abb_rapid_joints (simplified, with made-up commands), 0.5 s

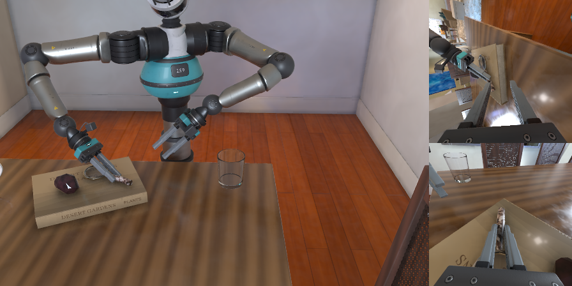R joints 87 108 -134 119 -10 14 -116, 291 -310 906, 66 48 -58, 59 -81 0, 15. L joints 82 27 -116 122 -142 17 -57, 263 -144 946, -2 -82 -58, 1 58 -82, 43. Torso joints 295. Camera 1432 -488 1611, -80 37 -47, 42 91 0
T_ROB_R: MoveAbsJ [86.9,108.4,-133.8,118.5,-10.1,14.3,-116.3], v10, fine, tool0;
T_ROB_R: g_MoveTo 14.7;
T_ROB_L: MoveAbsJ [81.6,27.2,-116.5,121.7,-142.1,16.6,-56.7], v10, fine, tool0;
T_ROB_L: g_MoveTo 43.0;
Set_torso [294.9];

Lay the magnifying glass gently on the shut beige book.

T_ROB_R: MoveAbsJ [86.9,108.5,-133.9,118.7,-10.2,14.2,-116.4], v10, fine, tool0;
T_ROB_R: g_MoveTo 39.1;
